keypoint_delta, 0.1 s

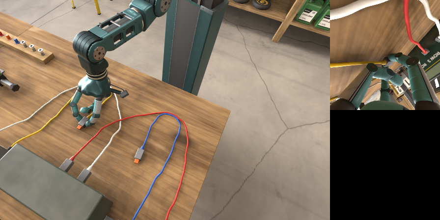R -224 567 312, -31 73 -61, -32 -69 -65, 27, tips 0 29 106, 16 9 152, -14 8 151. Base. Camera 1455, 5 84 53, 100 -6 0

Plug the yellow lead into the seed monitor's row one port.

R500500500495490490505511510t500500500i475485483m524486482 B500500500
